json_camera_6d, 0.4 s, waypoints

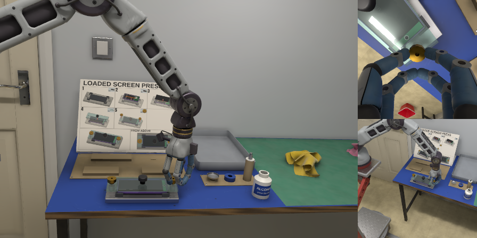R -2 190 981, -8 95 30, 54 -22 81, 20, tips 18 -18 147, 18 18 146, -18 6 142, -18 -6 142. Base. Camera 540, 8 -95 -31
{"arm": {"position": [-0.002, 0.190, 0.981], "rotation": [-0.839, -0.229, 0.494, 0.539, -0.215, 0.814], "gripper": 0.020, "thumb": [0.018, -0.018, 0.147], "index": [0.018, 0.018, 0.146], "middle": [-0.018, 0.006, 0.142], "ring": [-0.018, -0.006, 0.142]}, "base": [0.000, 0.000, 0.000]}

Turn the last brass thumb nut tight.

{"arm": {"position": [-0.017, 0.192, 0.974], "rotation": [-0.021, -0.309, 0.951, 0.996, 0.071, 0.045], "gripper": 0.005, "thumb": [0.019, -0.005, 0.142], "index": [0.018, 0.000, 0.140], "middle": [-0.018, 0.002, 0.140], "ring": [-0.018, -0.002, 0.140]}, "base": [0.000, 0.000, 0.000]}
